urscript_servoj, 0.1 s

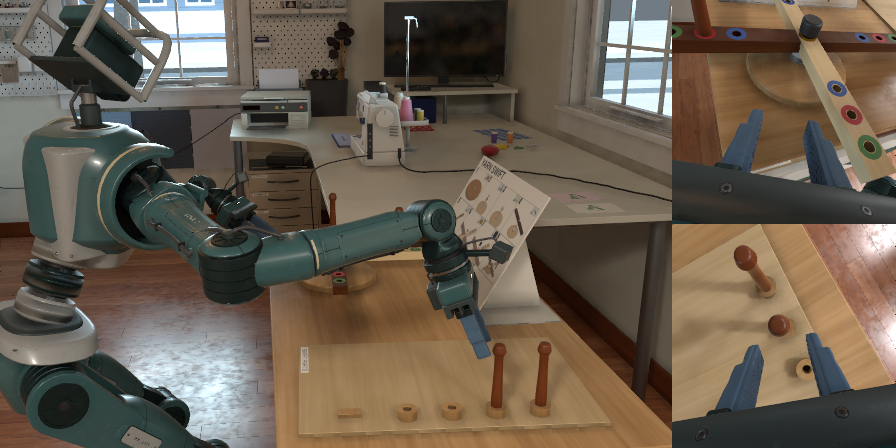R joints 126 99 -120 88 -110 77 39, 377 -671 129, 27 -30 -92, -74 -67 0, 42. L joints 19 47 -28 119 -110 50 -19, 467 123 86, 47 -71 -52, -83 -56 1, 40. Torso joints 264. Base. Camera -391 -1362 625, 56 78 -29, 81 -59 -1
servoj([2.1951, 1.7287, -2.0876, 1.5365, -1.9260, 1.3429, 0.6760]) # right
rq_move(157) # right
servoj([0.3377, 0.8241, -0.4818, 2.0742, -1.9147, 0.8711, -0.3243]) # left
rq_move(163) # left
set_torso([0.264])
set_base([0.000, 0.000, 0.0000])

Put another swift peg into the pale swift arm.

servoj([2.1859, 1.7298, -2.0955, 1.5392, -1.9284, 1.3271, 0.6831]) # right
